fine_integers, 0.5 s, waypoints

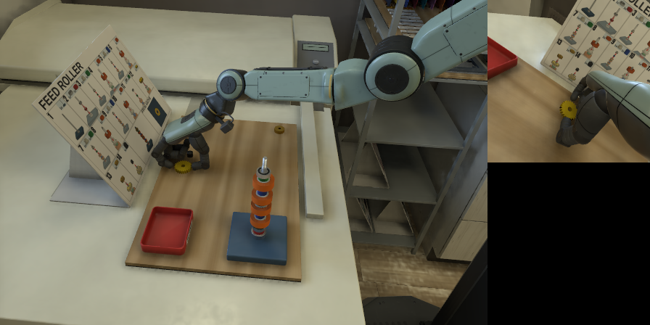R 750 -236 10, 4 10 -99, 100 -9 3, 29, tips 22 23 128, 22 89 130, 8 52 89, -13 48 80. Base. Camera 660 532 663, -7 -77 -64, -100 6 3
74996,-23571,976,-22792,-20867,-1527,2858,2171,2313,12827,2199,8921,13022,816,5243,8909,-1330,4828,7956,0,0,0

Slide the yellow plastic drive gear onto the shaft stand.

74986,-23547,766,-22804,-20854,-1602,2094,2223,2812,12837,2224,8229,13022,817,5235,8872,-1330,4863,7888,10,0,7
